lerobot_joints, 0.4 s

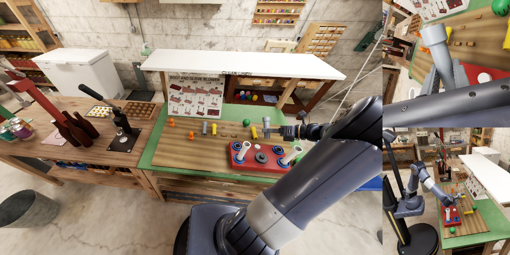R joints 45 39 84 57 83 -86, 494 -168 212, 44 73 -52, 50 -68 -53, 25. Torso joints 518. Base. Camera 20 161 703, 68 8 -73, 11 -99 0
{"j1.pos": 44.6, "j2.pos": 38.6, "j3.pos": 84.1, "j4.pos": 56.7, "j5.pos": 83.3, "j6.pos": -85.8, "grip.pos": 23, "t1.pos": 517.8, "forward.pos": 0.0, "left.pos": 0.0, "turn_left.pos": 0.0}

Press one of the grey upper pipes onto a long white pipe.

{"j1.pos": 59.1, "j2.pos": 38.5, "j3.pos": 91.4, "j4.pos": 74.4, "j5.pos": 91.5, "j6.pos": -114.8, "grip.pos": 0, "t1.pos": 517.8, "forward.pos": 0.1, "left.pos": -0.1, "turn_left.pos": 0.0}
